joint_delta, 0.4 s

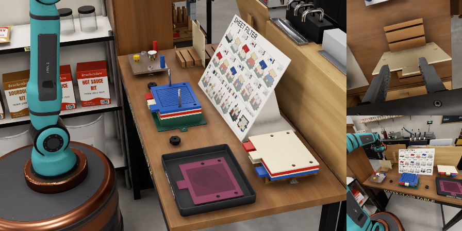R joints -2 4 90 0 86 12, 704 24 210, 0 0 -100, 17 99 -1, 48. Camera -73 -1692 897, 31 79 -52, 92 -39 -4

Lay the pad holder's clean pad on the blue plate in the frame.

R497522474502501504500
